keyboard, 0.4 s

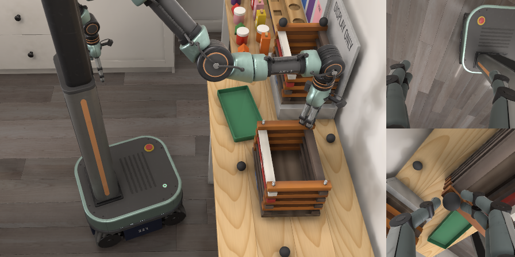R 374 1064 927, 0 100 0, -61 0 -79, 32, tips 0 -25 145, 12 25 146, -12 24 146. L -407 1367 1478, 0 100 0, 36 0 -93, 126, tips 0 75 145, 12 -74 147, -12 -74 147. Base. Camera 2044, 1 77 64, 100 -1 0

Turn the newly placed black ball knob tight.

R> a1 q49
